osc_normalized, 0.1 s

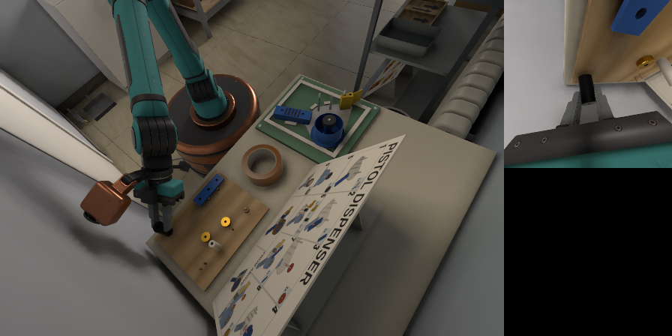R 613 -539 56, 31 -65 -70, 90 43 0, 25. Camera 971 -441 605, -43 25 -87, 75 63 -19

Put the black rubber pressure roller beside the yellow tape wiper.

[0.011, 0.047, 0.080, 0.000, 0.001, 0.029, 0.99]
